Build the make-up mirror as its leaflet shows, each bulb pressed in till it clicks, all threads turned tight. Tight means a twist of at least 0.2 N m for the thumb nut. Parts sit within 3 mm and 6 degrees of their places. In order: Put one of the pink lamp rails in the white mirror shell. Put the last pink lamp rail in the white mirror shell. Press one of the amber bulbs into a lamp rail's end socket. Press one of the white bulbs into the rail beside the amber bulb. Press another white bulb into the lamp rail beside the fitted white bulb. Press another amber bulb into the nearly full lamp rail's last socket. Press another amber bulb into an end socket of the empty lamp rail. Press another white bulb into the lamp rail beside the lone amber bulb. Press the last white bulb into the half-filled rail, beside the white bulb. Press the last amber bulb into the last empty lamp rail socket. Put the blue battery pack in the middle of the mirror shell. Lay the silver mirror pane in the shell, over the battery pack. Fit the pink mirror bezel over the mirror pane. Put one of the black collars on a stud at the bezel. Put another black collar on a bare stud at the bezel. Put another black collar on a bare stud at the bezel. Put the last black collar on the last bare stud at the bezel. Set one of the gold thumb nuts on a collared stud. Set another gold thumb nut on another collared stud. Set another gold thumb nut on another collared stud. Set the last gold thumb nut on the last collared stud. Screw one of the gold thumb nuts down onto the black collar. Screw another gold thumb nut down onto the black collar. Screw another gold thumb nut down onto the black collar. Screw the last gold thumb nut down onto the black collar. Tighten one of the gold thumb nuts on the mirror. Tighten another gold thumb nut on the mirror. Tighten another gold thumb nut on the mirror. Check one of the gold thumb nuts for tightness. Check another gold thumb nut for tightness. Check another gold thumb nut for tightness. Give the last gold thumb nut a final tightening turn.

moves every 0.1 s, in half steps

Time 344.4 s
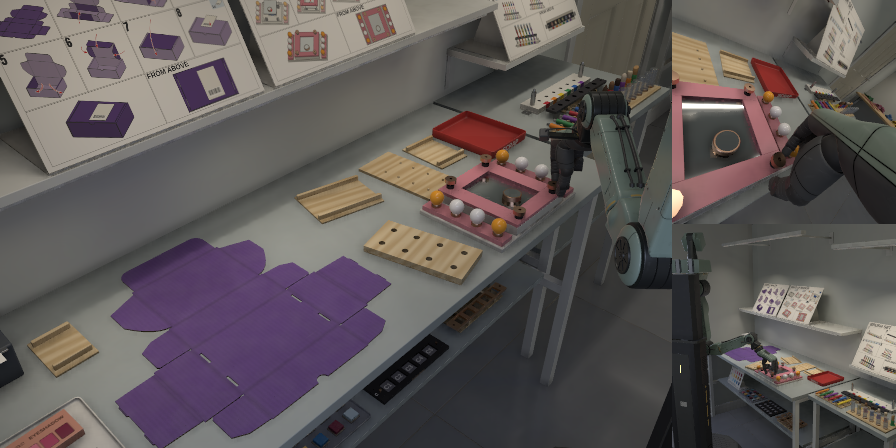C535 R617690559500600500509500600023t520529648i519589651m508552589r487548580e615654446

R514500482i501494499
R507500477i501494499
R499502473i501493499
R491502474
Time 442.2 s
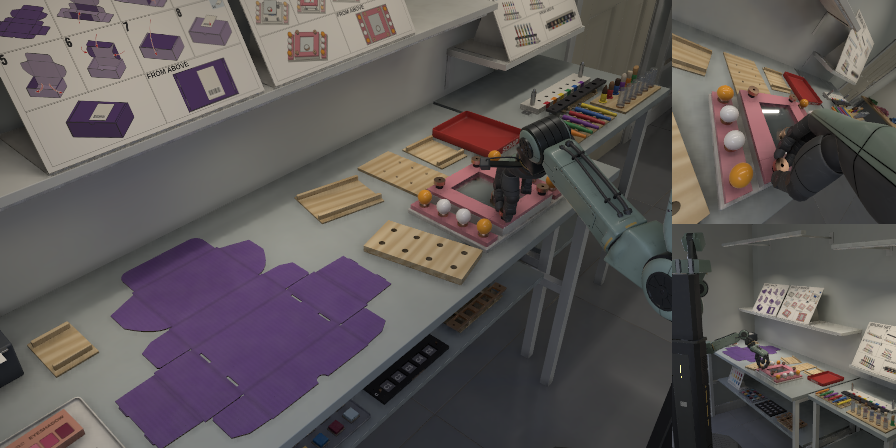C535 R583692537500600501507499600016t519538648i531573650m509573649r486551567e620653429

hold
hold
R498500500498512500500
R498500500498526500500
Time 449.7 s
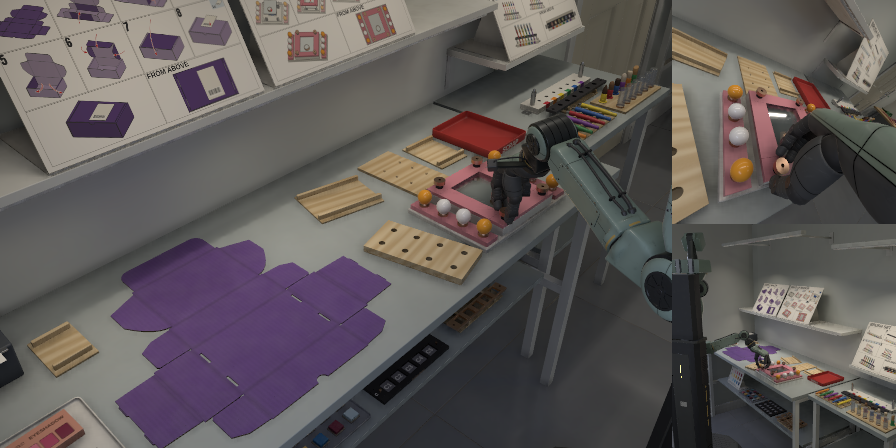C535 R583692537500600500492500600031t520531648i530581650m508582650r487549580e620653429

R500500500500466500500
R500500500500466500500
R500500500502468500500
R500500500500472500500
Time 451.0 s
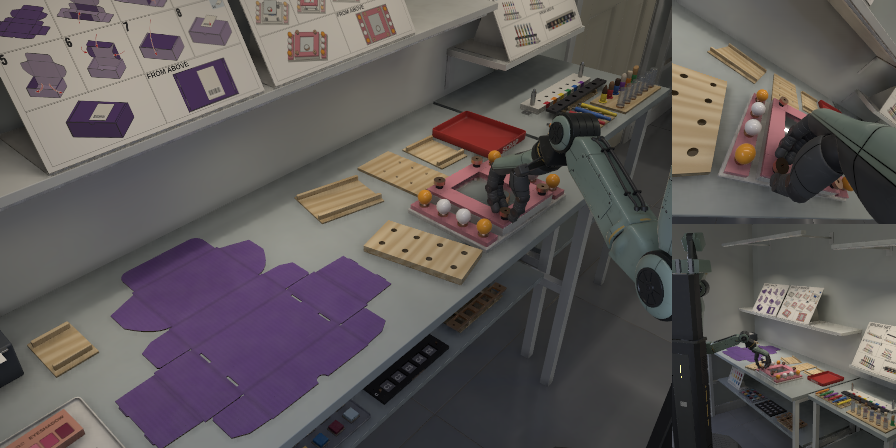C535 R583692537500600500458500591024t520534648i530577650m508578650r487549580e617653429

Rt500503500i500495500m500496500
Rt499503500i500494500m500496500
Rt499498500i500500499m500495500
Rt499500500i500497499m501500500
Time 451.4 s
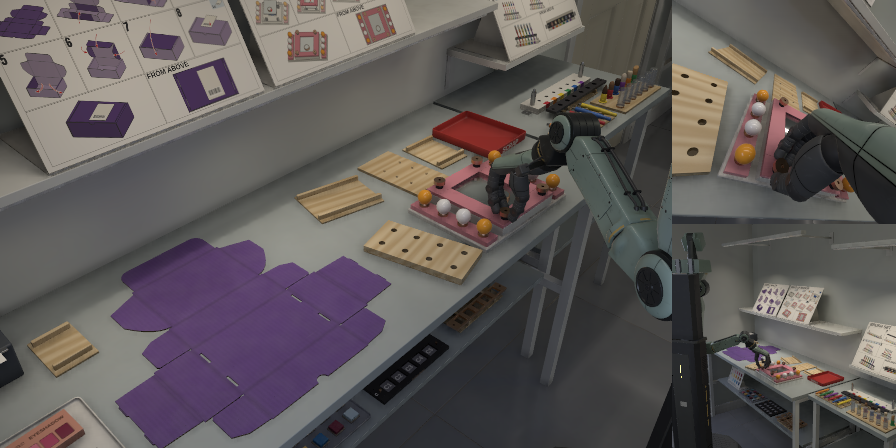C535 R583692537500600500457500590021t519534649i531575650m508574650r487549580e617653430

Rt501512497i499492498m500496498r500500498
Rt502524493i498486496m499490495r500500496
R500500498500502500500t502523493
R500500498500514500500t502521494i498487496r500500497
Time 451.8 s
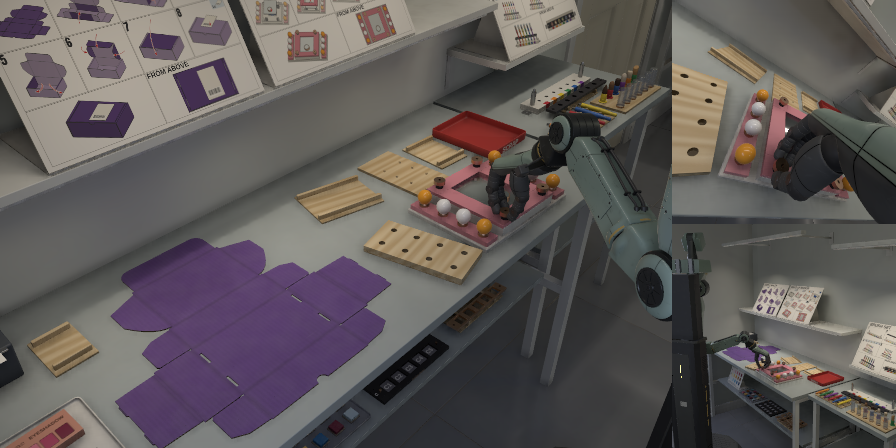C535 R583692537500600500459500591017t519537648i531573650m508574649r487549576e617653429

R500500500500526500500r500500497
R500500500500532500500r500500497
R500500500500532500500m500490496r500501497
R500500498500532500500t505520493r500501497
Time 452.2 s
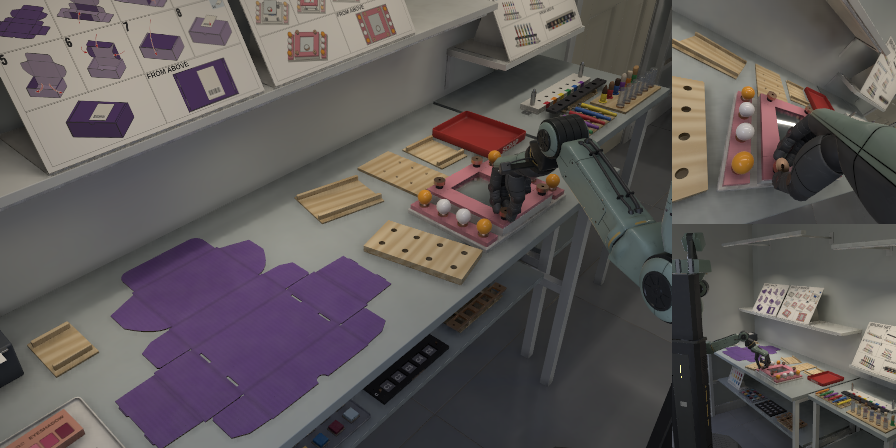C535 R583692537500600500481500598017t517537648i532572650m508574649r487549572e619653428

R500500498500532500500r500501497
R500500500500532500500t506522493i497487496m499489496r500501497
R500500500500530500500t506525492i497485495m499487495r500501497
R500500498500518498500t505520494i497488496m499490496r500501498
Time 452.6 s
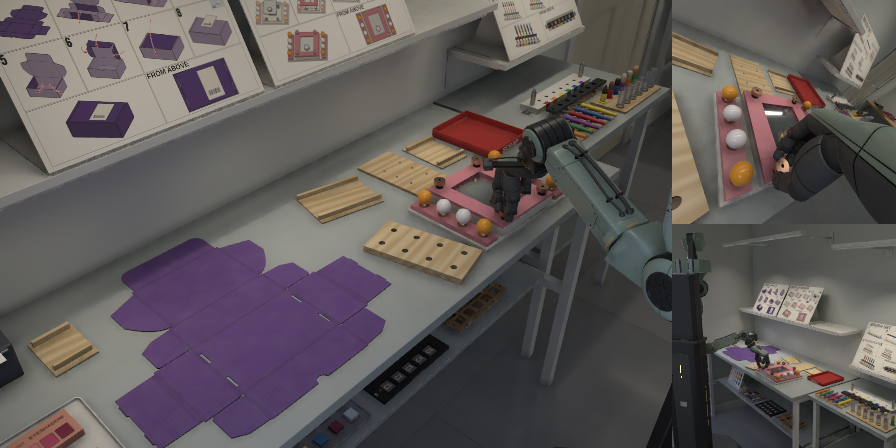C535 R583692537500600501504499600016t517537648i532572650m508574650r487551568e620653429

Rt506520494r500501499
R500500500498502500500t506522493i497487495m500489495
Rt507525491i497485494m500488494
Rt507528490i497484494m500487494
R500500498500502500500t507530489m499486494
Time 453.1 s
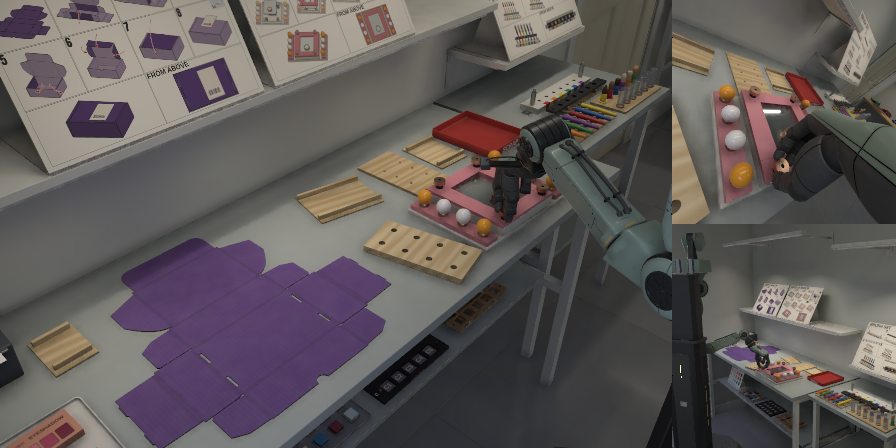C535 R583692537500600500505500600016t517537648i531572650m508574649r487552567e620653430

R500500498500512500500i497484494
R500500498500526500500t508530489
R500500500500532500500
R500500500500532500500
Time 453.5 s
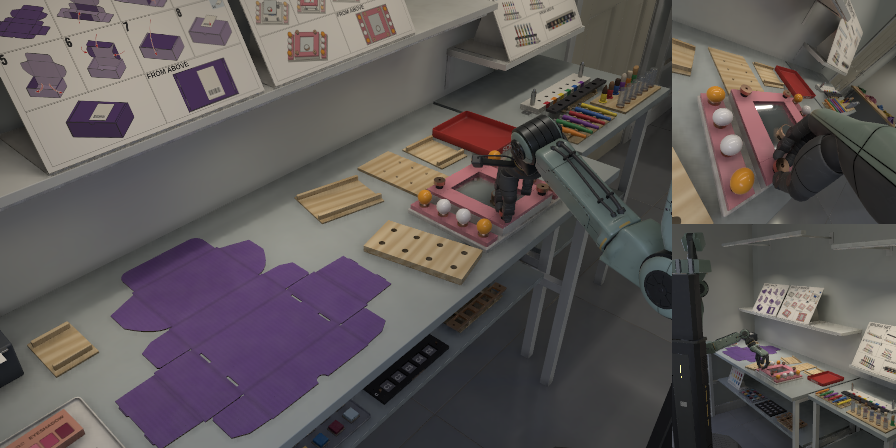C535 R583692537500600500521500598016t517538648i532571650m508574649r487552567e620653432

R500500500498532500500
R500500500498530500500t509529489i496483493
R498500500500520500500
hold
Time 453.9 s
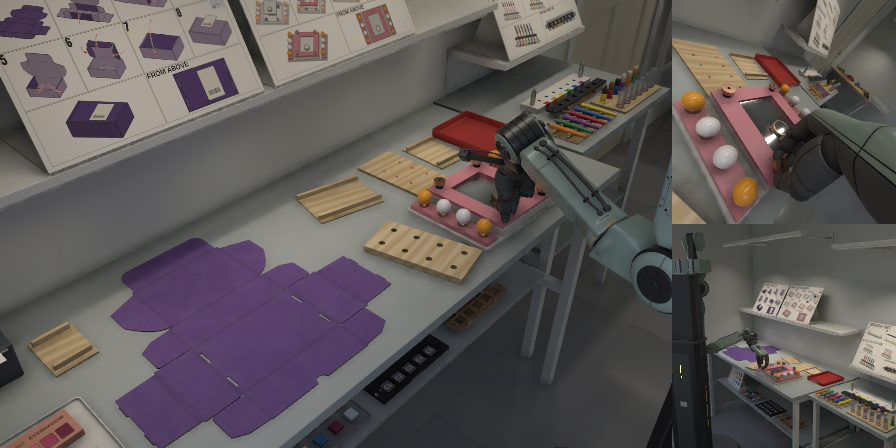C535 R583692537500600500540500592015t516538648i533571650m508573649r487552567e619654435

hold
Rt509522493i496487495m500490496
Rt503508499i498496499m500496499
Rt500499500i500501500m500501500
hold
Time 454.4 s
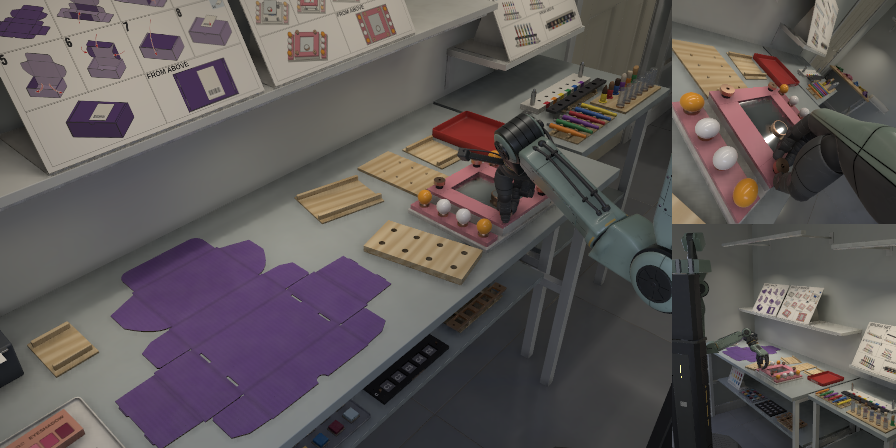C535 R583692537500600500540500592018t515536648i533573650m508575650r487552567e618654436

Rt501500499
R500500500t501500500i500501500m500500499
Rt501498500i500503500m500502500
Rt502493500i500509499m500507500r500499503
Rt503489500i499513499m500512500r500499506
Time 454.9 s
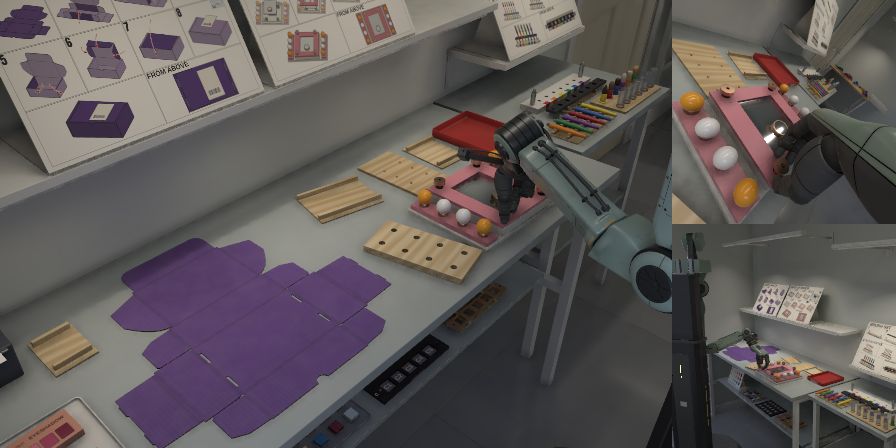C535 R583692537500600500540500591029t517531648i533579650m508580650r487551569e618654436

Rt503493501i498510500m500509500r500499506
Ri498504500m500503500r500499507
Rr500499506
Ri500499500r500498505
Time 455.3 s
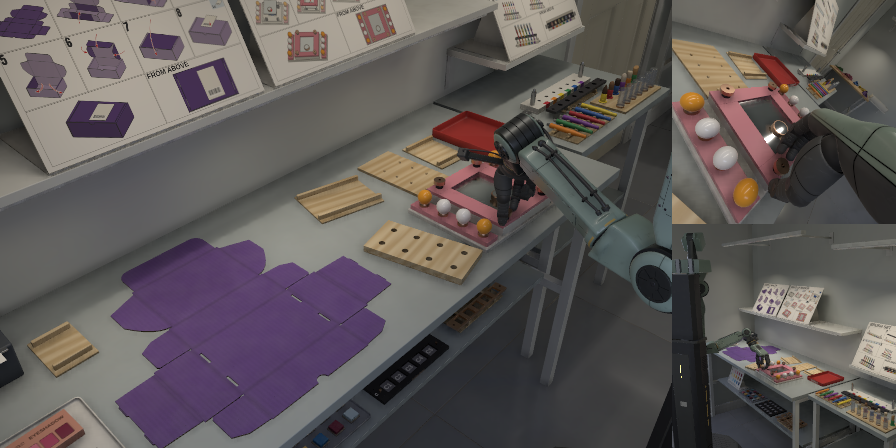C535 R583692537500600500540500591041t519526649i531586649m508586649r487549578e618654436

hold
hold
hold
R500496500
R502480500
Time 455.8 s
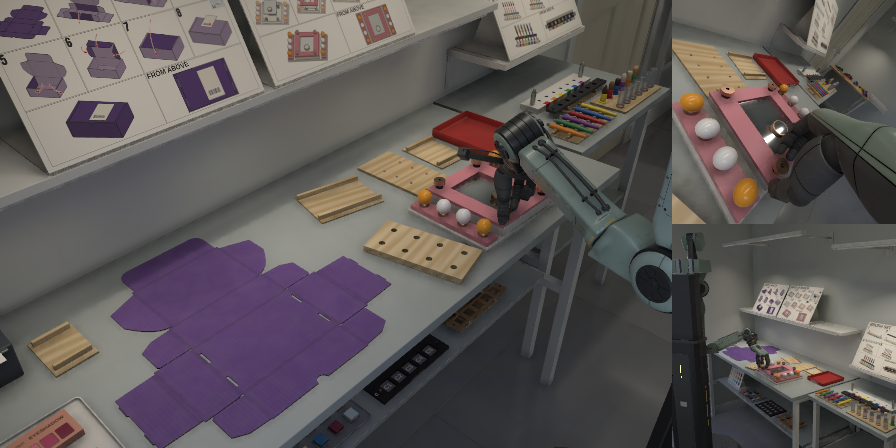C535 R583691537500600500540500591040t519526649i531585650m508586649r487548580e618654436

R505466505500498500500
R528470526498490500500
R554482547498480500500
R568490560500476500500
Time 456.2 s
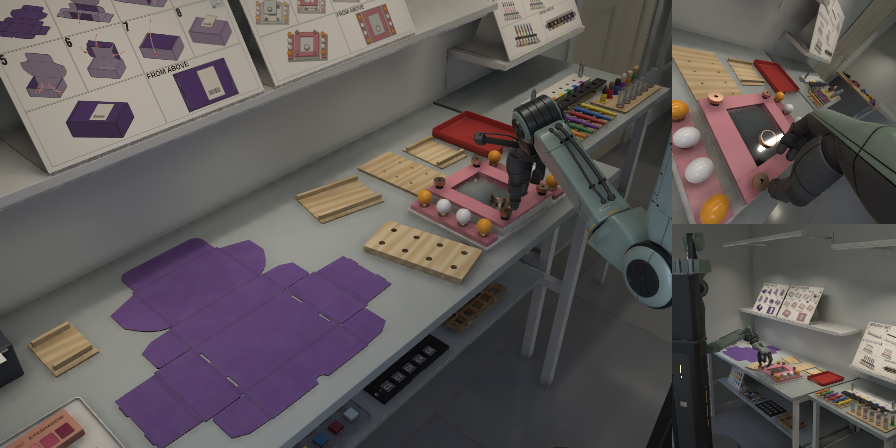C535 R591686544500600499531501595040t519526649i531585650m508586649r487548580e616654438

R571496565502474500500
R567500562502472498500
R562502557502472498500
R550508544502480498500
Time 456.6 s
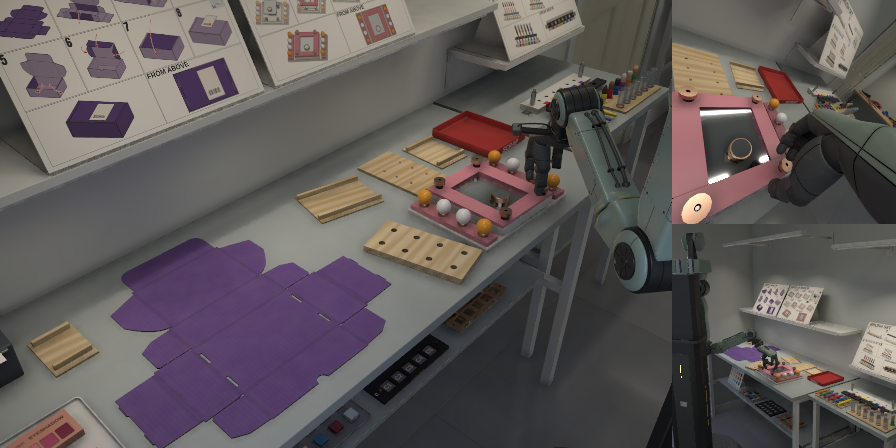C535 R605686558500600499511501599040t519526649i531585650m508586649r487548580e615654445

R538512534
R523510519502498500500
hold
R500500500
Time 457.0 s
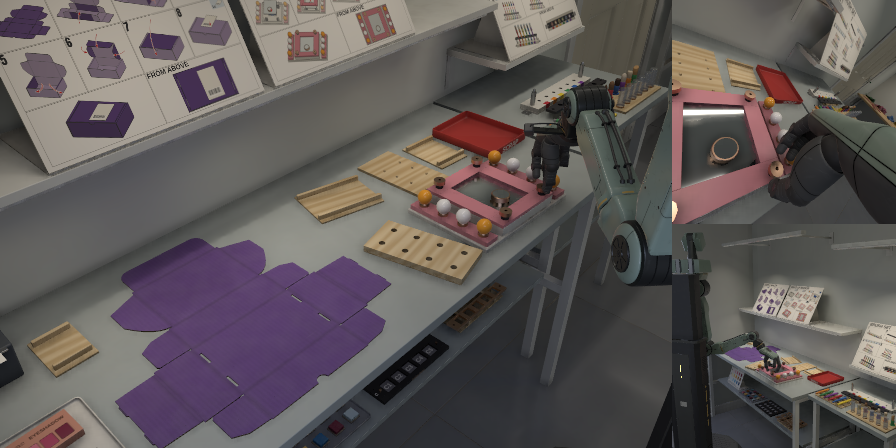C535 R609688561500600500508500600040t519526649i531585650m508586649r487548580e615654448

hold
hold
hold
hold
R500506500500490500500
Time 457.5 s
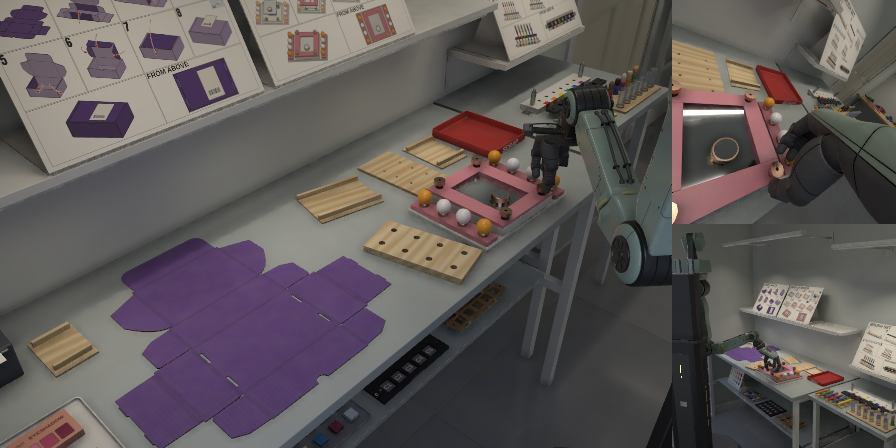C535 R609688561500600500507500600040t519526649i531585650m508586649r487548580e615654448

R500514500500480500500
R500520498500482500500
R500522498500490500500
R500514500
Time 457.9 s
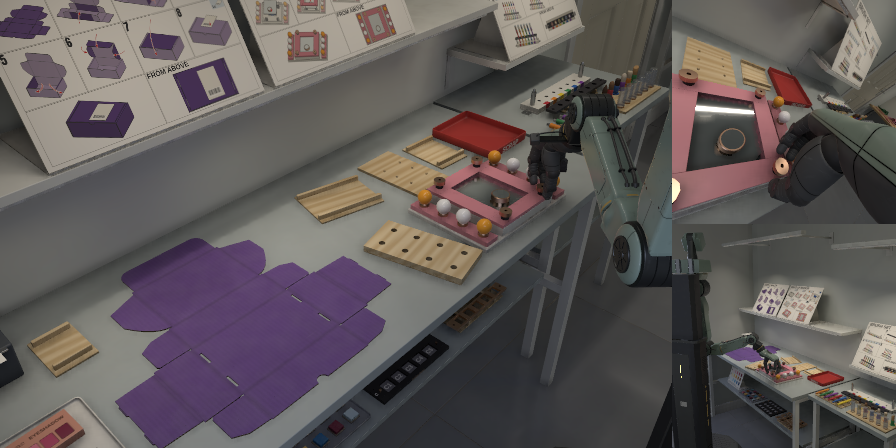C535 R609692561500600500497500600040t519526649i531585650m508586649r487548580e615654447

R500504500
hold
hold
Rt501504500i500498501m500497501
Rt501506500i500496501m500496501
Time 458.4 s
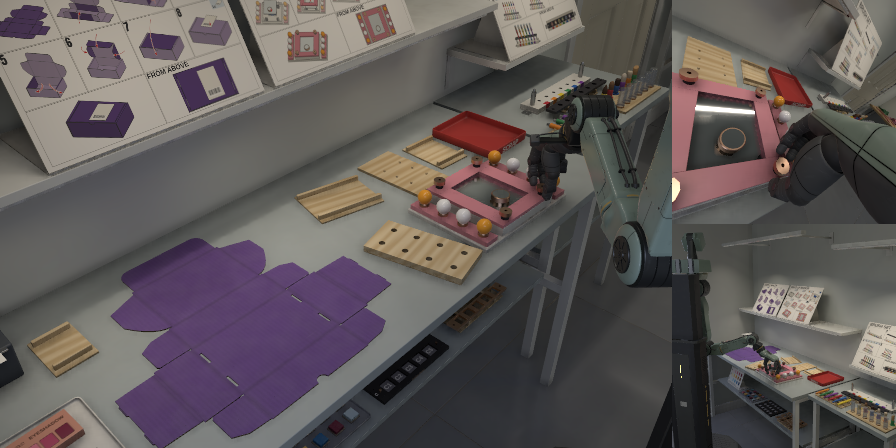C535 R609692561500600500497500600037t519528649i531584650m508584650r487548580e615654447

Ri500495500m500495500
Rt500505500i500493500m500494500
Rt500505500i500493500m500494500
Rt500505500i500494500m500494500
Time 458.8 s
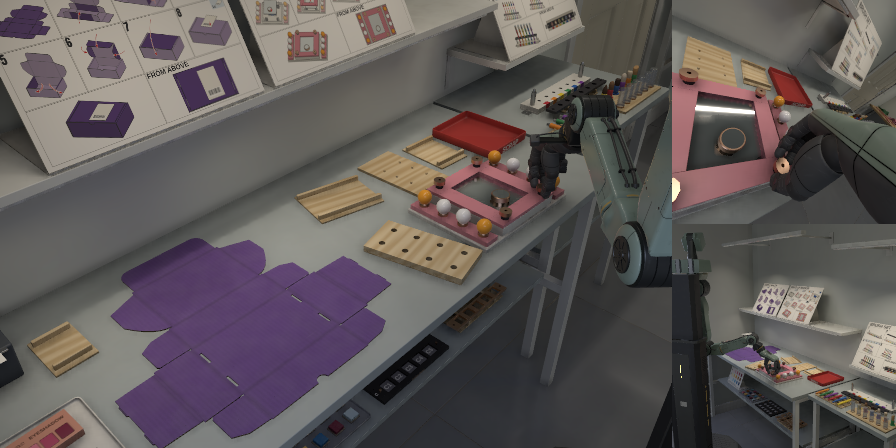C535 R609692561500600500497500600022t520535649i531576651m508577650r487548580e615654447

Rt500504500i500493500m500494500
Rt499500500i500498500m500497500
Rt501511497i499493498m500495498r500501499
Rt502523492i498489495m500490494r500500496
Rt503532488i497484494m499486493
Rt503530488r500500496
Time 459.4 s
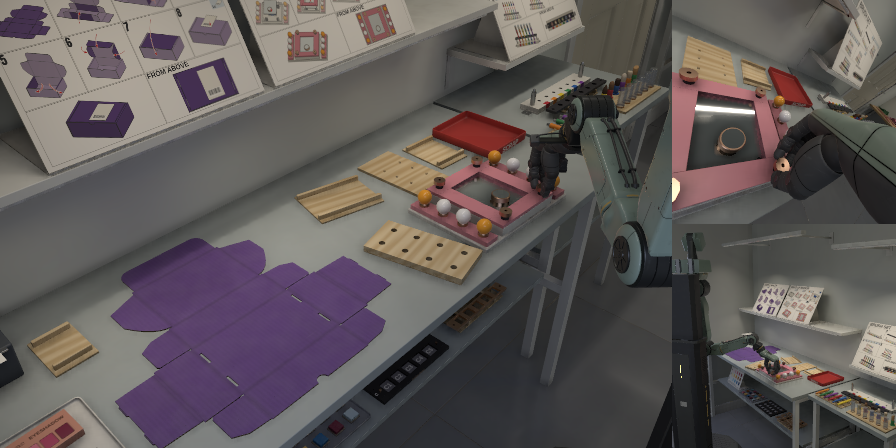C535 R609692561500600500497500600016t520538648i531573650m508574649r487548576e615654447

R500498500500506500500t503530488i497484494m499485493r500500497
R500498502500518500500m500485494r500500497
R500498502500526500500t504529489r500501497
R500498500500528500500r500501497
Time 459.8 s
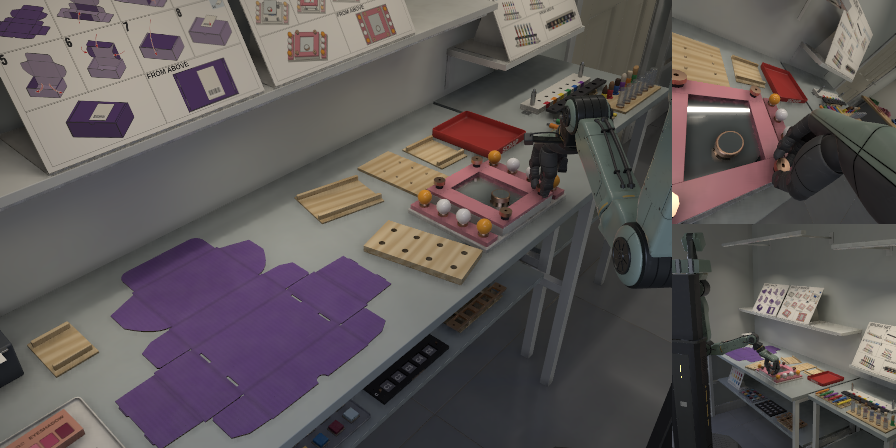C535 R608692561500600500508500600016t518538648i532572650m507574650r487549572e615654447

R500498500500528500500
R502498500500528500500t507530489m500484493r500501497
R502498500500520500500
R502498500500510500500
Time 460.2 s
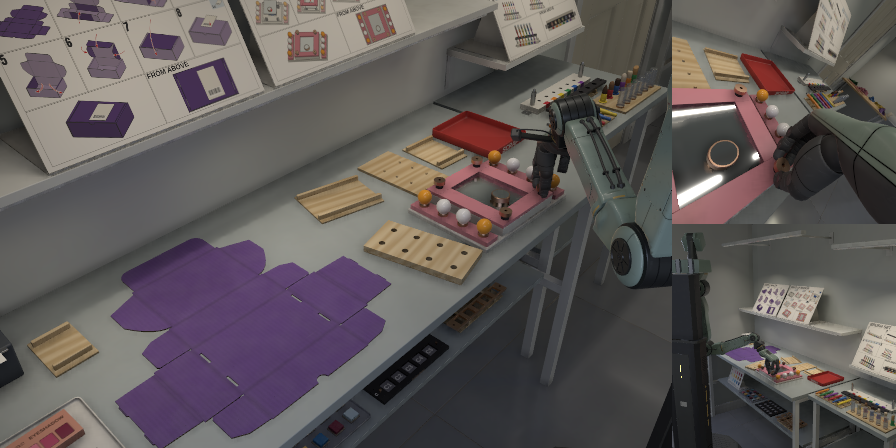C535 R608692561500600500526500596016t516538648i532572650m509575650r487550569e614654447

Rt510530489r500502499
hold
hold
R500498500498508500500
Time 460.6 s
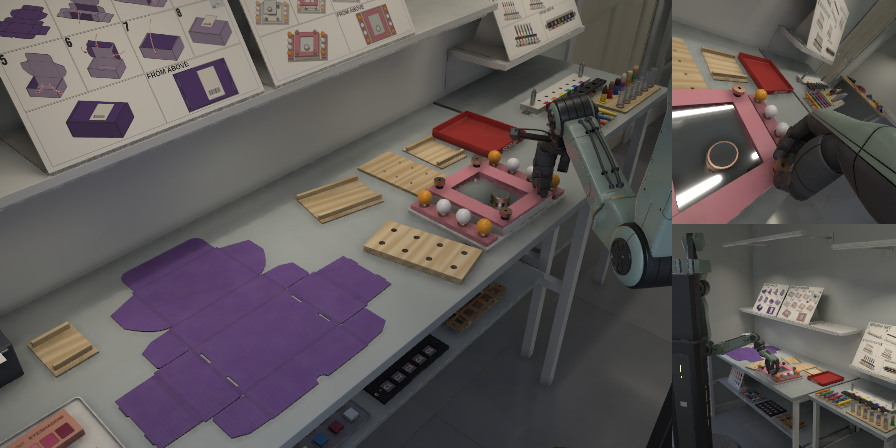C535 R608692561500600500528500596016t516538648i532572650m509575650r487552568e614654447

R500498500498514500500t511531488m498483492
R500498500500516500500
R500498500500516500500t513531488
R500498500500512500500
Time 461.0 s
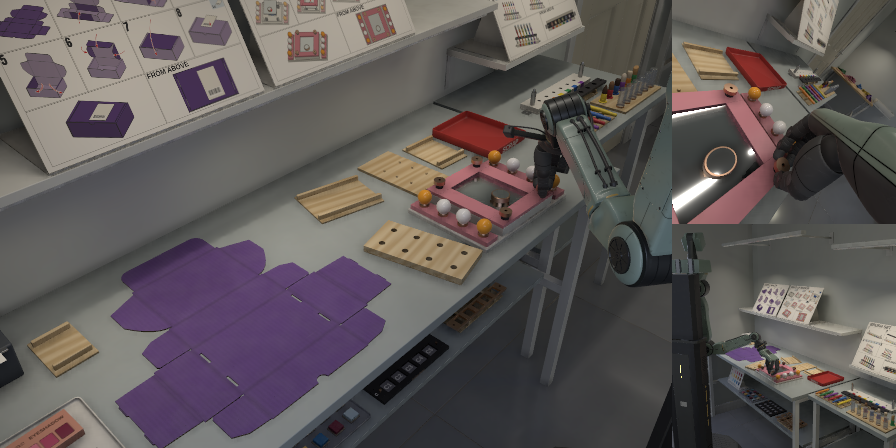C535 R608692561500600500538500592015t516539648i532572650m507574650r487552568e614654448

hold
hold
R502498500t509524492i497489496m500488495
Rt498508498i499497499m500496498
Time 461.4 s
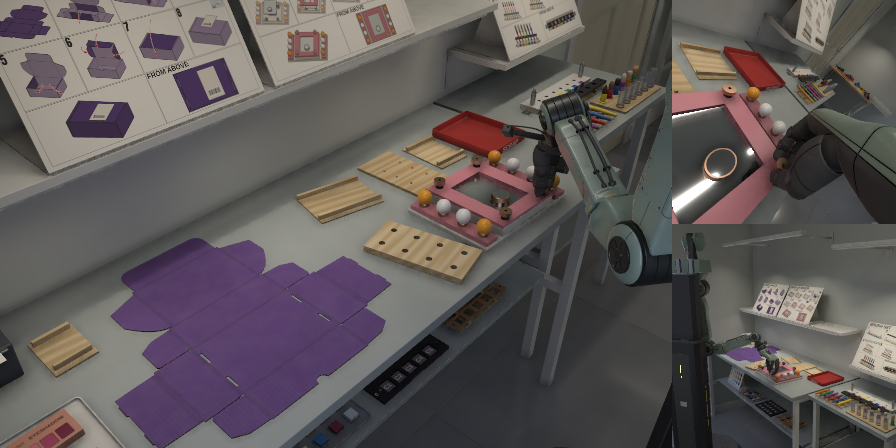C535 R608692561500600500539500592015t522539648i532571649m507574650r487552568e614654449

Rt494499500i500501500m501500500
Ri500501500m500501500
Rt496499500i500501500
Ri500501500
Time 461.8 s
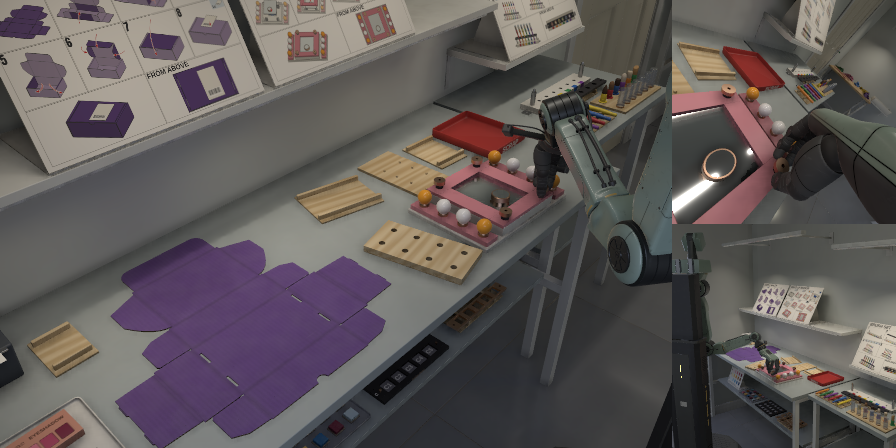C535 R608692561500600500539500592020t518536649i533574650m507576650r487552568e614654449

Rt498498499i500503500m500502500
Rt500494499i500508500m500507500r500499503
Rt501490500i500512500m501510500r500499506
Rt502492500i498509500r500499506
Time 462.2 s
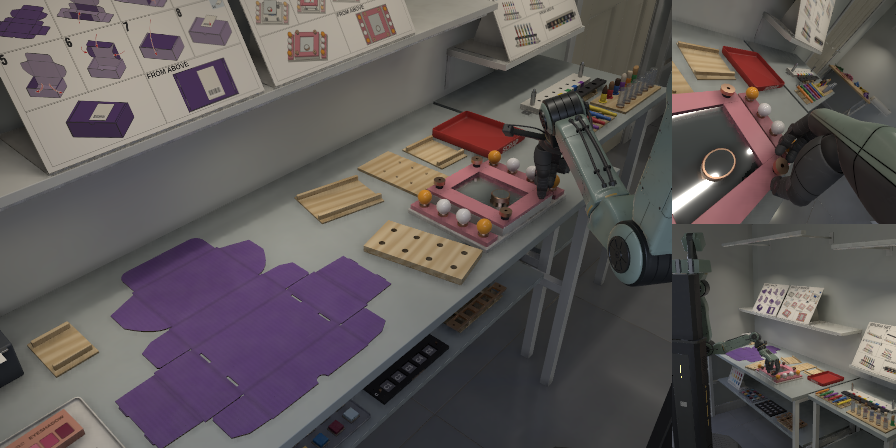C535 R609692561500600500540500592037t518528648i533584650m507584650r487551572e614654449

Rt502496500r500499506
Rt501500500r500498505
Rr500498504
Rr500499503
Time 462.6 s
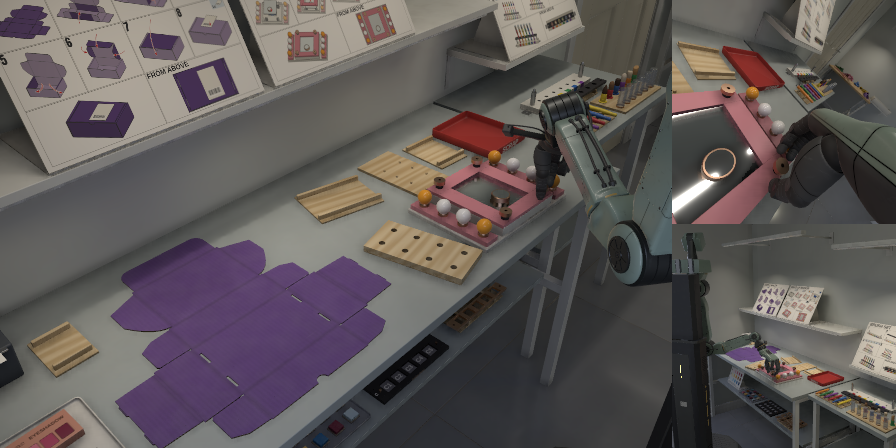C535 R609692561500600500540500592040t519527648i531586650m508586650r487548579e614654449

hold
Rt501500500m501500500
R500496500
R500484500
R495470505
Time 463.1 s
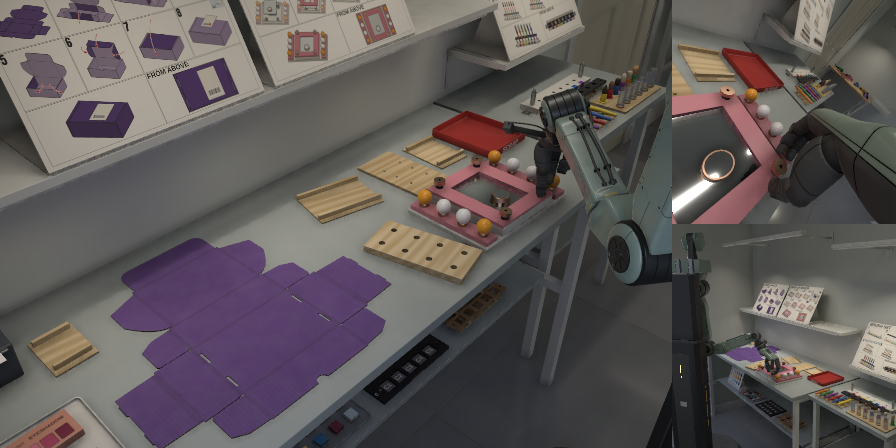C535 R608690561500600500540500592040t520527648i531586650m508586650r487549580e614654449

R477470526
R456478550
R440490566498502500500
R433496575
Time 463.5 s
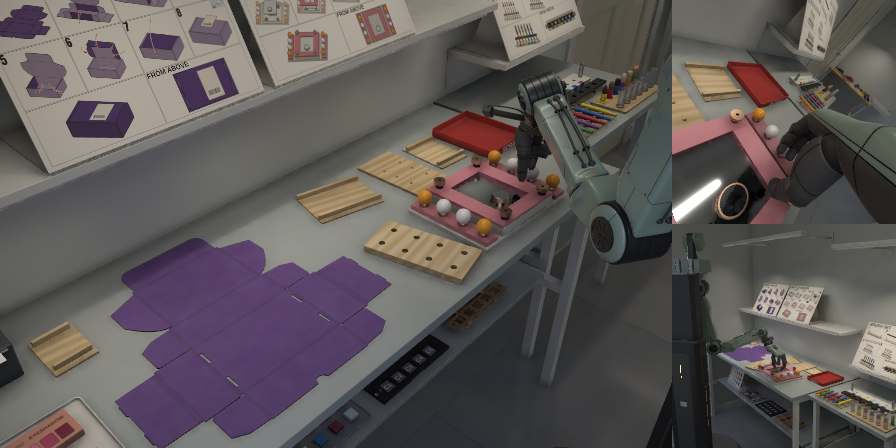C535 R598686572500600499540501591040t520527648i531586650m508586650r487549580e611652461

R431498574500502500500
R431498572502502500500
R435500571502502500500
R440504566502502500500
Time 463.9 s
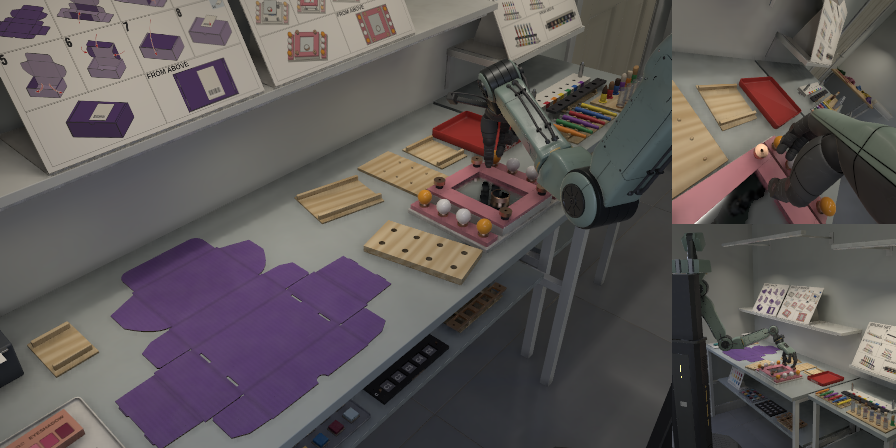C535 R583686588500600499542501591040t520527648i531586650m508586650r487549580e603647478

R456508549
R472510529
R488506512
R497500504
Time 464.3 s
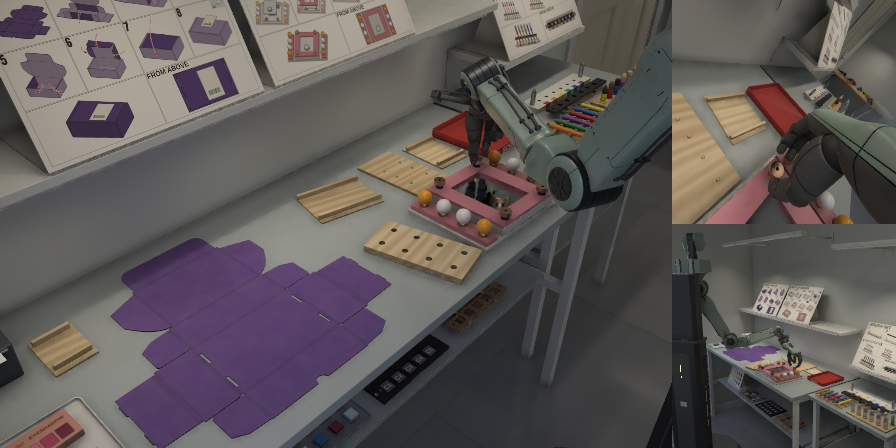C535 R578688594500600499542500591040t520527648i531586650m508586650r487549580e599643485

hold
hold
R500502500
hold
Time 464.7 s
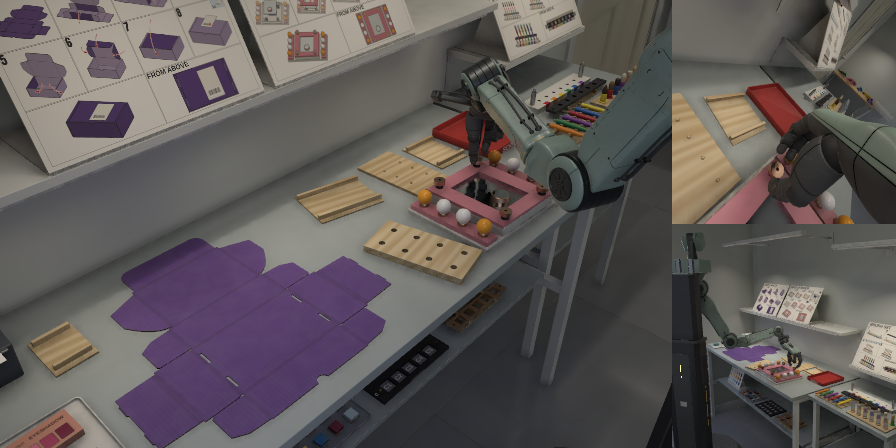C535 R578688594500600500542500591040t520527648i531586650m508586650r487549580e599643485

hold
hold
R500508498500508500500
R500518498500514500500
R498520500
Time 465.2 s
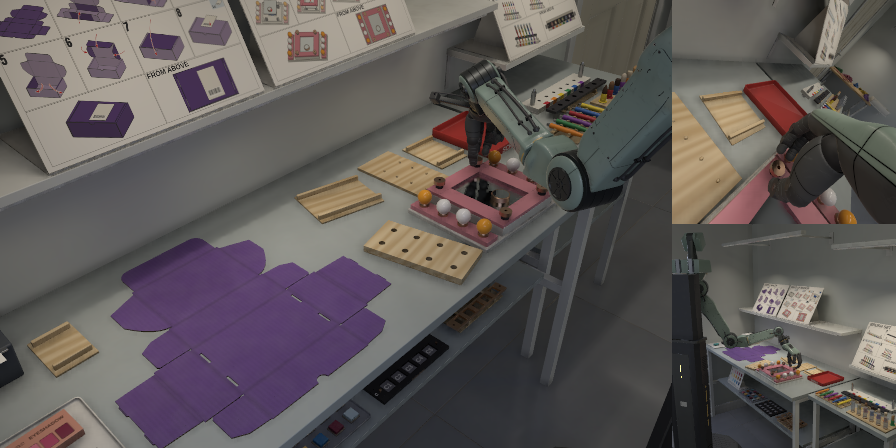C535 R578690594500600500547500588040t520527648i531586650m508586650r487549580e598643485

R498518500
R500510500
hold
hold
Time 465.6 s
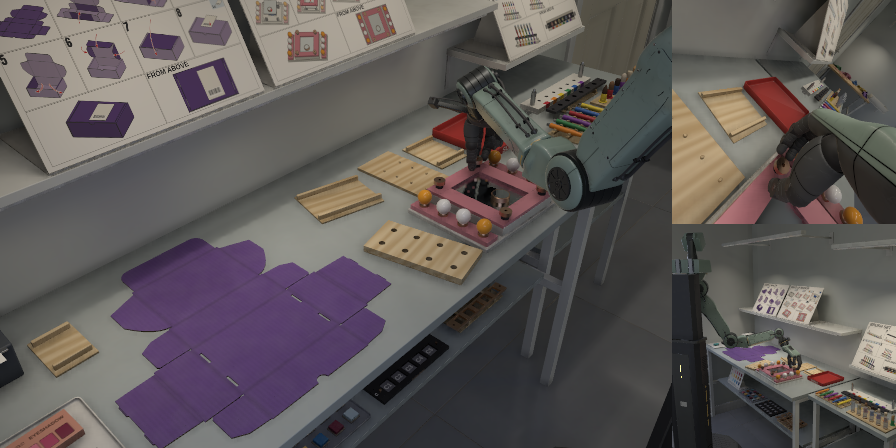C535 R577692594500600500548500588040t520527648i531586650m508586650r487549580e598643485

Rt500501500i500499500m500498500
Rt500504500i500496500m500494500
Ri500496500
Rt500504500i500496500m500494499
Rt500503500i500496500m500494499
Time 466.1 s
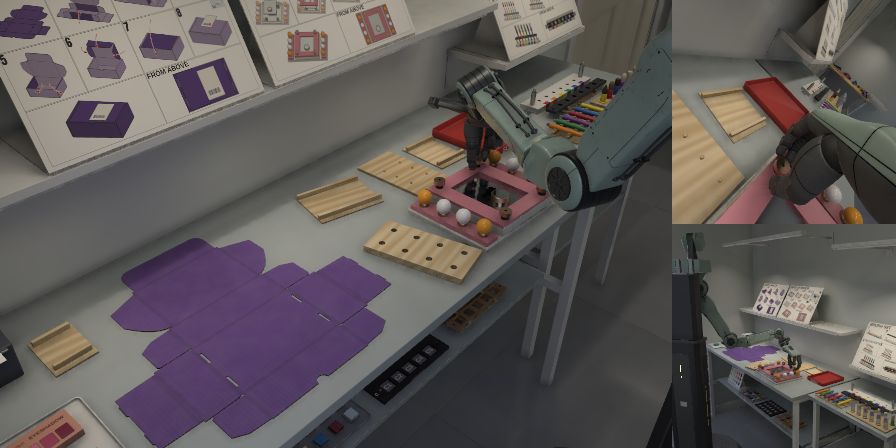C535 R577692594500600500548500588031t520531648i531582650m508580650r487549580e598643485

Rt500503500i500496500m500495500
Rt500503500i500495500m500496500
R500500498t499503500i500495500m500501500
Rt499504500i500495500
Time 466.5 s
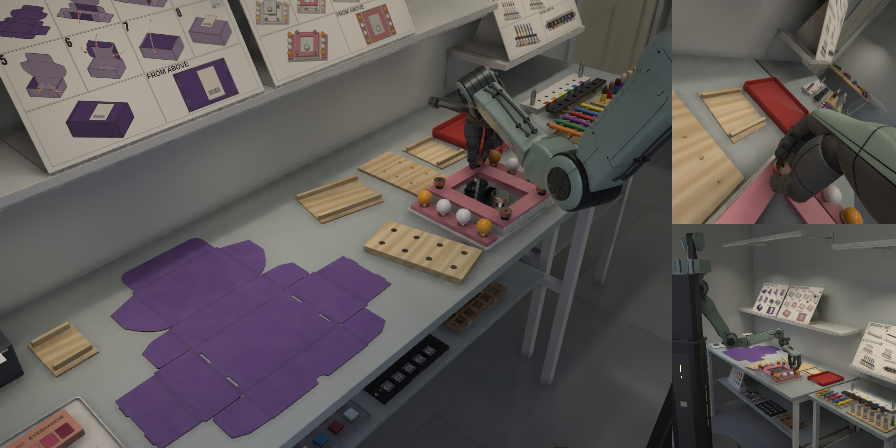C535 R578692594500600500548500588023t520534648i531576650m509577650r487549580e598643485

Rt500504500i500498500
Rt500504500i500501500
Rt500504499i499496499m500498499
R500500500t501515495i498490497m499492497r500500497
Rt502520493i498486496m499489496r500500496
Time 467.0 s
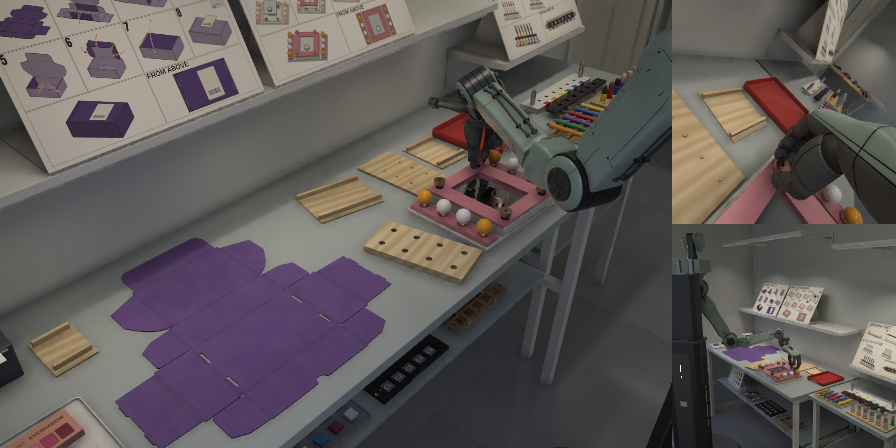C535 R577692594500600500548500588018t519538648i531575650m508576649r487549578e598643485

R500500500500502500500
R500498500500512500500t502519494r500500497
R500498500500522500500r500500497
R500500500500528500500t503520494r500500497
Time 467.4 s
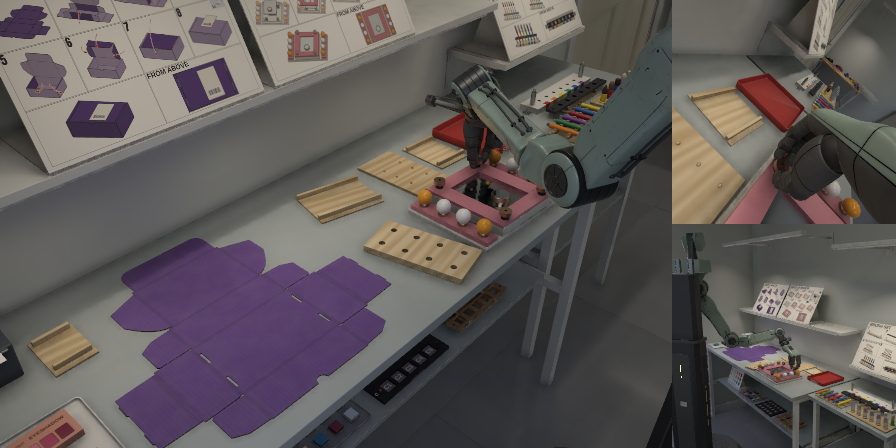C535 R577692594500600500557500582017t517538648i531573650m508576649r487549574e597642486

R500500500500528500500r500501497
R500498498500528500500t506523492i498488496m500489496r500501497
R500498498498526500500t507526490i497487495m499488495r500501497
R500500498498516500500t508529489i497485495m499486494r500501497
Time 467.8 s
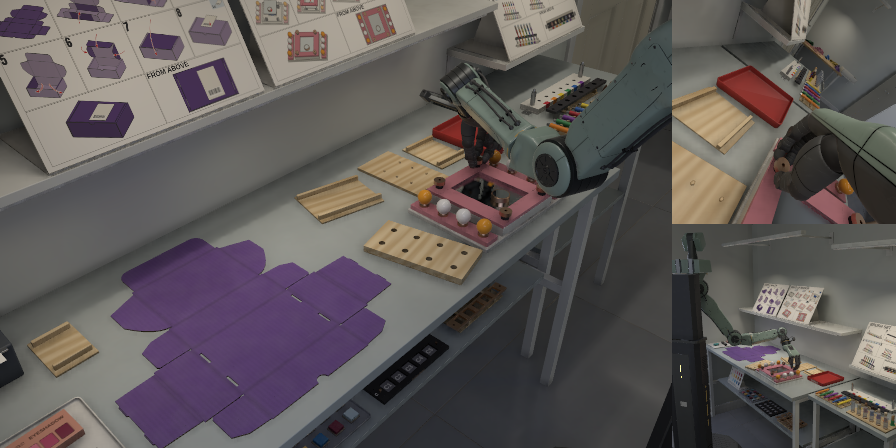C535 R577692594500600500572500570016t515539648i531573650m508576649r487550570e593639490

hold
R502498498t510528489r500501498
Ri496485494r500501499
R502498500500502500500
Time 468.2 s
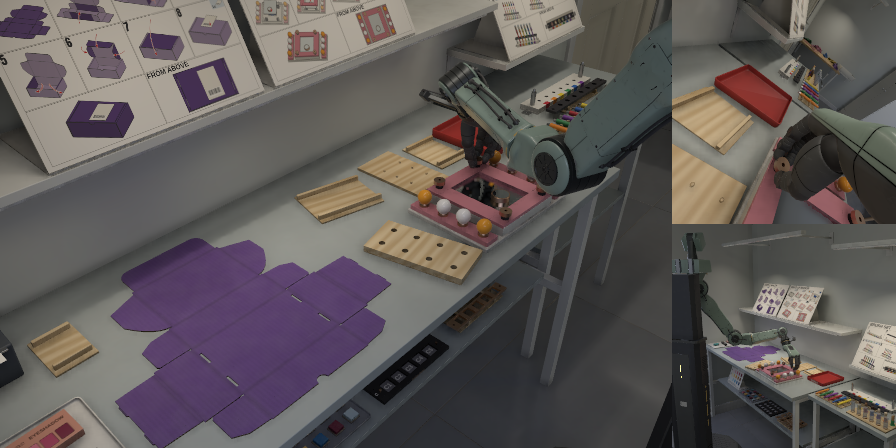C535 R577692594500600500572500569015t515540647i532573650m508575649r487551568e593639491

R502498500500508500500
R502498498500514500500t511528489
R502498498500516500500
R502498498500516500500
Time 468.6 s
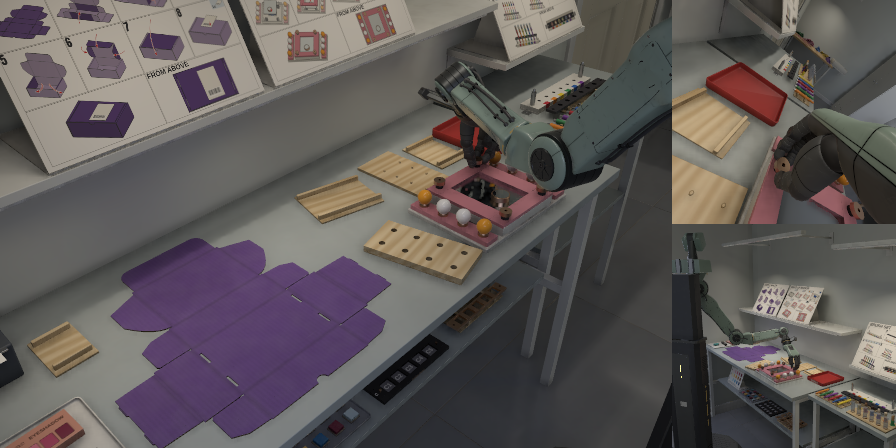C535 R577692594500600500578500562016t515539647i531573650m508576649r487551568e592637493

R502498498
Rt513528489
hold
hold
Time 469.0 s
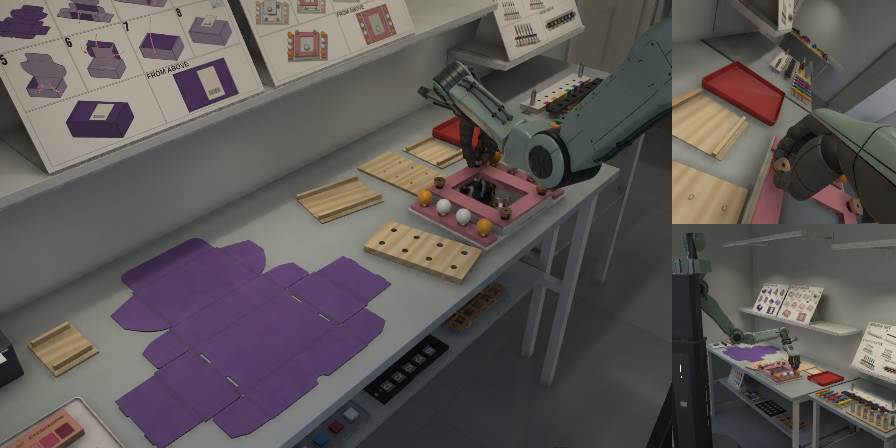C535 R577692594500600500580500560015t520540648i531572650m508576649r487551568e591637493

R500498498500500500500
hold
Rt505527490m500485494
hold
Rt502517495i498491497m500491497
R502498498500502500500t500503499i500498499m500498499
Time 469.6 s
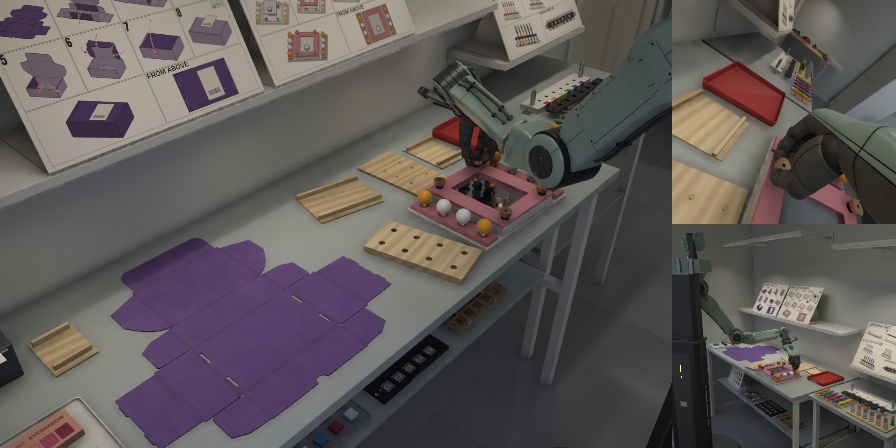C535 R577692594500600500580500561016t522539648i531572650m508576650r487551568e591637493

R503500496498504500500t500500499i500501500m499500500
R503500496t501500500m500501500
Rt501500500i499501500
Rt501500500m500501500
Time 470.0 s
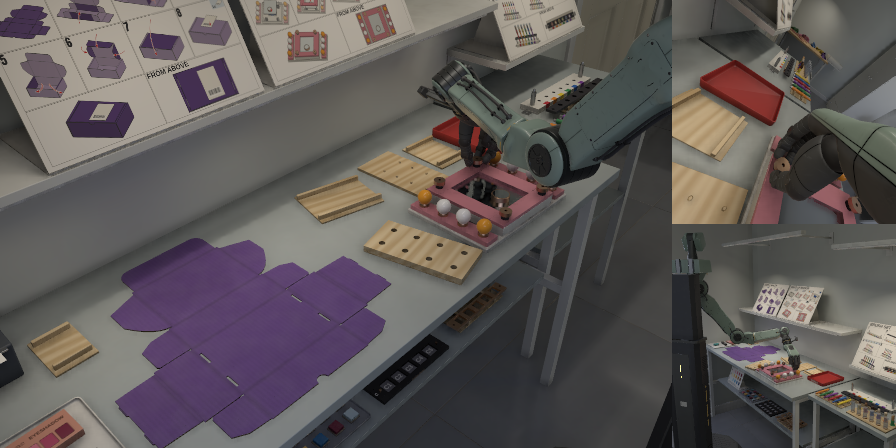C535 R577692594500600500581500559020t522537648i532575650m508578650r487551568e591636494

Rt500497499i499503499m500504499
Rt498491500i499509500m500508500r500498505
Rt497489500i499512499m501508500r500499506
Rt498493501i500508500r500499506
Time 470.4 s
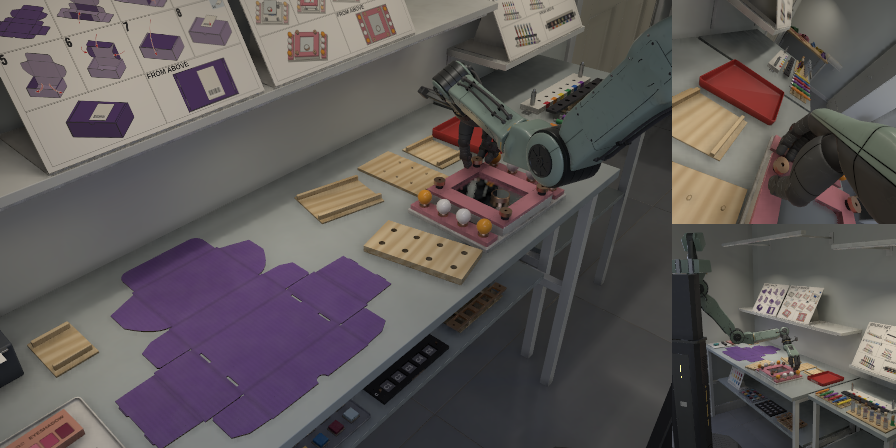C535 R577692594500600500581500559039t521528648i530586649m508586650r487550573e591636494

Ri500502500m500501500r500499506
Ri500499501r500499506
Rt499500500m500499500r500499504
hold
R500498500
hold
